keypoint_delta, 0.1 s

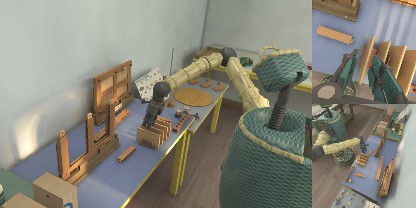R 28 830 1352, -22 97 9, 45 2 89, 31. Base. Camera 995, 4 46 89, 100 -8 0

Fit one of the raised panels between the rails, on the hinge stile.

R497510515533507484533507484
